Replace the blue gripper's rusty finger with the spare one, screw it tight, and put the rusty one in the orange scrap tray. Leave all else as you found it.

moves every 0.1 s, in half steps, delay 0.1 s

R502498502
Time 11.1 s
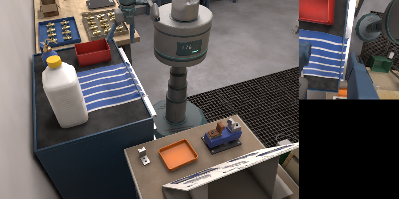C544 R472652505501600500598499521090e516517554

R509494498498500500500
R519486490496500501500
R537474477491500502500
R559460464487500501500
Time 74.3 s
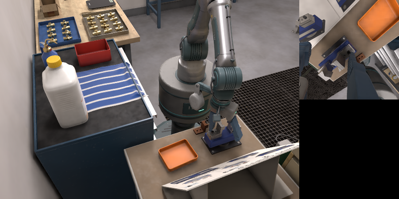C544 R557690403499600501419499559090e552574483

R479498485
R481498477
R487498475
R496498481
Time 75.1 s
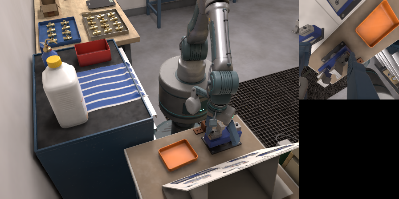C544 R555690399499600501419499559090e552575479

R530496525
R523496515
hold
hold
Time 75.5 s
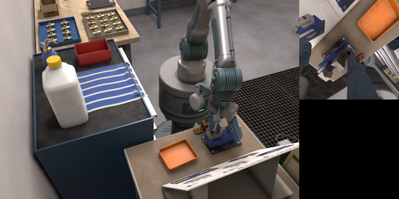C544 R557690403499600502419498559090e552574482

hold
hold
R504496502
R496496505
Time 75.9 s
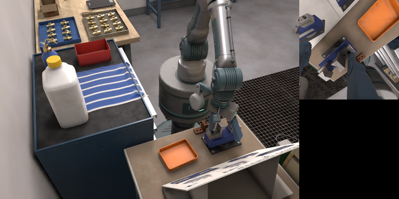C544 R557690403499600502419498559090e552574482

R488498497
R481498487
R481498477
R487496475
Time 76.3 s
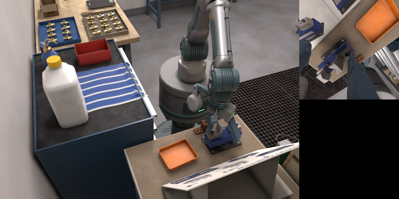C544 R555690400500600501419499559090e551575480

R496498481
R507498490
R516498505
R525498517
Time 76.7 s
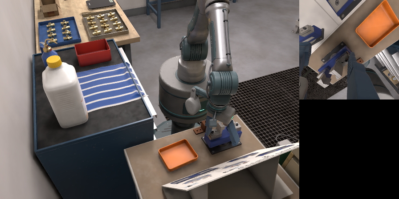C544 R554690398499600501419499559090e551576478

R530498525
R529496526
R517496520
R502496513
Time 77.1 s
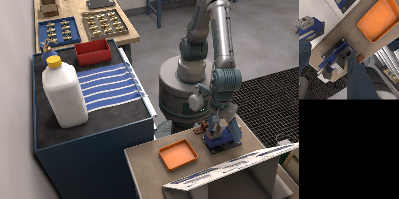C544 R557690402499600501419498559090e552575481

R489496498
R481498487
R481498477
R487498475
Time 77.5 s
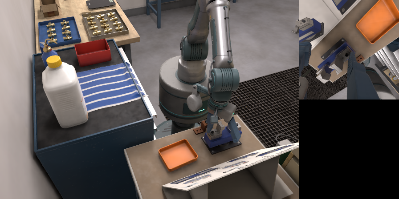C544 R554690400500600501419499559090e551575480

R496498481
R507498490
R516498505
R525498517
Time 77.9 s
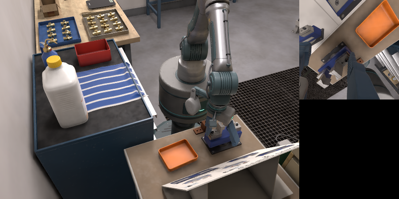C544 R554690397500600501419499559090e551576478

R532498527
R530496528
R517496520
R501496512
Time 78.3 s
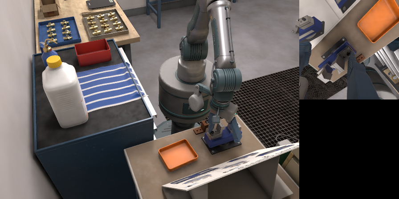C544 R557690403499600501419499559090e552574482

R489496498
R481498487
R481498477
R487498475
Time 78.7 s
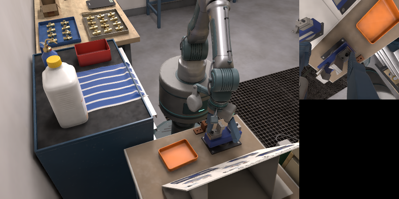C544 R554690400500600501419499559090e551575480

R496498481
R507498490
R516496505
R525496517
